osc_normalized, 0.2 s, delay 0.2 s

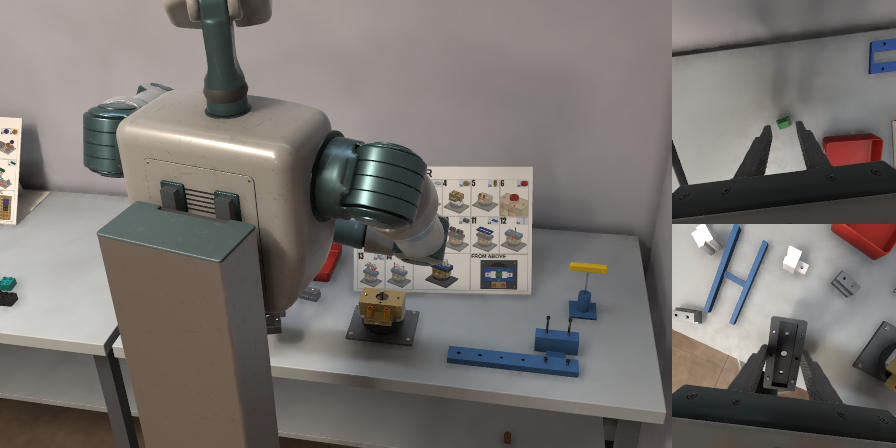R 332 147 926, 0 0 -100, 50 -86 0, 56. L 717 326 905, 0 0 -100, 23 -97 0, 42. Base. Camera -897 -624 2019, 77 37 -52, 41 -91 -4

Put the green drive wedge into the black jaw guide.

[0.150, -0.265, 0.048, 0.011, -0.005, 0.348, 0.29, 0.000, 0.000, 0.000, 0.000, 0.000, 0.000, 0.34, 0.000, 0.000, 0.000]
